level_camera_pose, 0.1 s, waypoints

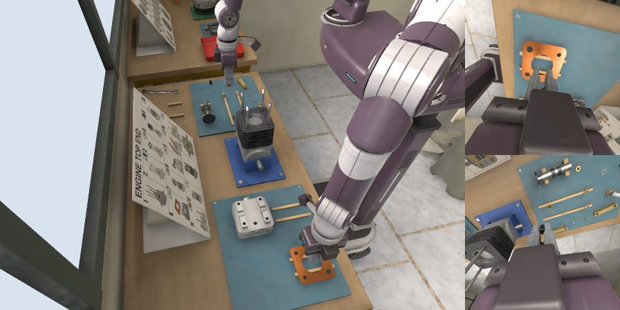R -25 583 864, -1 100 1, -7 -1 100, 11. L 195 727 300, 0 100 0, -98 0 -21, 14. Base. Camera 787, -2 75 66, 100 2 0
R494646466499600501493499600011 L549682325500600500402500479014 B500500500

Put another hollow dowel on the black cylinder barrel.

R509627446500600500493500600009 L549682325500600499402500480014 B501501500
